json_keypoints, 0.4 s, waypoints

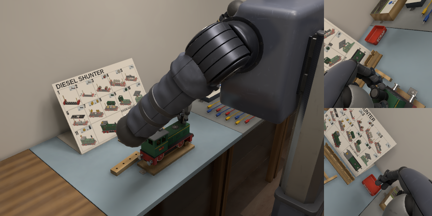R 439 -300 332, 0 0 -100, 94 34 0, 78, tips 15 0 124, 24 93 126, 7 93 126, -10 40 66, -21 39 59. L 396 -103 134, 0 -1 -100, -87 49 -1, 18, tips 15 -30 124, 24 -63 126, 7 -64 125, -10 -40 66, -21 -39 60. Base. Camera -257 766 774, 58 -66 -48, -75 -66 0
{"right": {"points": [439.2, -300.4, 452.4, 392.9, -316.9, 332.5, 485.0, -283.7, 332.3], "thumb": [14.7, 0.4, 124.4], "index": [24.1, 93.2, 125.8], "middle": [6.7, 93.2, 125.7], "ring": [-9.6, 40.0, 65.9], "little": [-21.2, 38.8, 59.4]}, "left": {"points": [396.1, -101.6, 254.4, 379.8, -93.5, 134.3, 413.0, -112.1, 134.6], "thumb": [15.0, -30.1, 124.4], "index": [24.0, -62.7, 125.6], "middle": [6.6, -63.5, 125.0], "ring": [-9.6, -40.3, 66.1], "little": [-21.0, -38.9, 59.6]}, "base": [0.0, 0.0, 0.000]}

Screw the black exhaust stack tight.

{"right": {"points": [439.6, -300.1, 452.5, 393.2, -316.6, 332.6, 485.3, -283.3, 332.5], "thumb": [14.8, -0.2, 124.4], "index": [24.1, 92.9, 125.8], "middle": [6.7, 93.2, 125.8], "ring": [-9.8, 39.9, 65.0], "little": [-20.9, 38.9, 59.0]}, "left": {"points": [395.6, -103.9, 251.3, 386.6, -99.6, 131.3, 405.0, -107.4, 131.3], "thumb": [15.7, -34.0, 123.8], "index": [23.3, -57.6, 124.9], "middle": [6.6, -60.1, 125.3], "ring": [-9.6, -40.5, 65.6], "little": [-20.7, -38.8, 59.6]}}
